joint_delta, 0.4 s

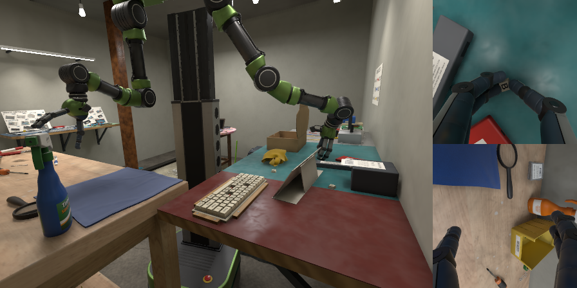R joints 6 -10 121 0 -112 0, 472 -262 195, 64 -7 -77, 76 -8 64, 126, tips 0 -75 146, 12 74 147, -12 74 147. L joints 103 25 49 -34 -87 -91, -72 651 19, 16 -22 -96, -97 -21 -11, 6, tips 0 14 145, 12 -7 147, -12 -12 146. Torso joints 816. Base. Camera 978 506 296, -92 -33 -21, -33 94 -4

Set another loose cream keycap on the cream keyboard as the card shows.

R501500500500500499500i500500500m500500500 L500486547502472481499t500498500i500499500m500501500 B500500500
